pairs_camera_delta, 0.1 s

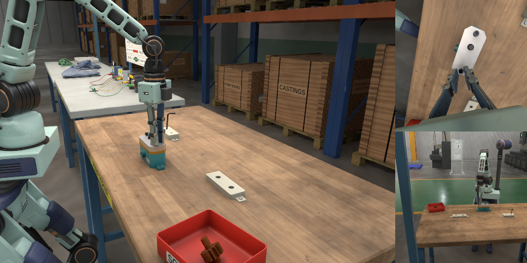R -129 20 989, 0 95 31, 46 -28 85, 19. Base. Camera 431, 0 -95 -31

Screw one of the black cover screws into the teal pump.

position x=+0 y=+0 z=+0 rotation rx=+0.0 ry=+5.8 rz=+1.8 | base forward=+0 left=+0 turn_left=+0.0
